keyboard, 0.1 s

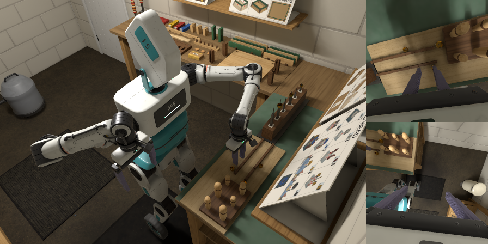R -243 837 583, 0 100 0, -65 0 -76, 128. L 156 1099 818, 3 100 1, -72 3 -70, 39. Base. Camera 1182, -7 71 70, 99 10 0

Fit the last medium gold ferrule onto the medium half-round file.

L> a8 f8 s2 q1 j1
